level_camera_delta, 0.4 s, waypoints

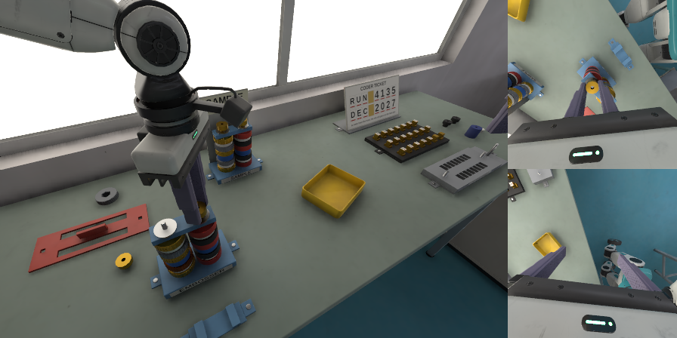R 346 156 201, 0 100 0, 5 0 -100, 128. L -99 304 242, 0 100 0, -12 0 -99, 29. Base. Head -4 41. Camera 1328, 0 66 75, 100 0 0

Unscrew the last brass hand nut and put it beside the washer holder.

R500500500 L501500498499410500491 B500500500
